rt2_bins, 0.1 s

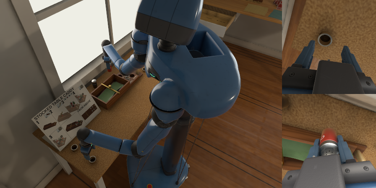R 279 -722 898, 0 0 -100, -31 -95 0, 41. L 471 48 847, 0 0 -100, -42 -91 0, 67. Base. Camera 281 687 2050, -14 -66 -74, -98 19 1

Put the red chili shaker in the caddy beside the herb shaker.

0 124 128 130 128 128 142 252 128 128 128 128 128 128 74 128 128 128
